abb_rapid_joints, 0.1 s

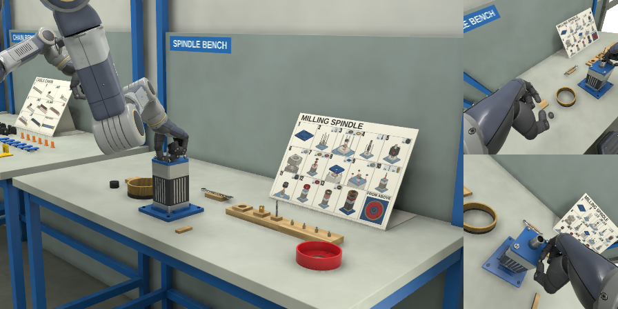R joints 25 20 -69 87 -8 -67 47, 481 -33 1012, 0 0 -100, 100 4 0, 0, tips 18 36 105, 18 57 108, 7 43 69, -10 40 61, -21 40 55. L joints 76 38 -52 88 65 -86 -21, 462 352 1153, -8 -33 -94, -97 25 -1, 8, tips 18 -30 106, 18 -64 108, 6 -43 74, -10 -40 66, -21 -39 59. Torso joints 843. Base. Camera -478 -1222 1382, 70 68 -22, 70 -71 1
T_ROB_R: MoveAbsJ [24.6,19.6,-68.9,87.2,-7.9,-67.2,46.7], vmax, fine, tool0;
T_ROB_R: g_MoveTo 0.0;
T_ROB_R: Set_thumb [17.5,35.9,105.5];
T_ROB_R: Set_index [18.4,57.2,107.8];
T_ROB_R: Set_middle [6.7,43.2,68.5];
T_ROB_R: Set_ring [-9.9,40.0,61.1];
T_ROB_R: Set_little [-20.8,39.7,55.2];
T_ROB_L: MoveAbsJ [76.2,38.2,-52.3,88.4,65.5,-85.8,-21.4], vmax, fine, tool0;
T_ROB_L: g_MoveTo 8.5;
T_ROB_L: Set_thumb [17.6,-30.3,106.4];
T_ROB_L: Set_index [17.8,-64.1,108.2];
T_ROB_L: Set_middle [6.0,-43.5,74.0];
T_ROB_L: Set_ring [-9.9,-39.9,66.0];
T_ROB_L: Set_little [-21.1,-39.0,59.3];
Set_torso [842.9];
Set_base [0.0,0.0,0.0];

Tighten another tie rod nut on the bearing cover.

T_ROB_R: MoveAbsJ [8.4,23.3,-61.3,81.0,-15.5,-82.1,75.2], vmax, fine, tool0;
T_ROB_R: g_MoveTo 0.2;
T_ROB_R: Set_thumb [18.5,46.7,100.2];
T_ROB_R: Set_index [20.4,45.2,101.5];
T_ROB_R: Set_middle [6.7,43.2,66.6];
T_ROB_R: Set_ring [-10.0,40.1,58.8];
T_ROB_R: Set_little [-20.9,39.7,53.6];
T_ROB_L: MoveAbsJ [76.1,38.2,-52.3,88.2,65.5,-85.7,-21.4], vmax, fine, tool0;
T_ROB_L: g_MoveTo 8.6;
T_ROB_L: Set_thumb [17.7,-30.6,106.8];
T_ROB_L: Set_index [17.3,-64.2,108.1];
T_ROB_L: Set_middle [5.8,-43.9,74.0];
T_ROB_L: Set_ring [-10.2,-40.3,65.4];
T_ROB_L: Set_little [-21.2,-38.8,59.4];
Set_base [0.0,-0.1,0.0];
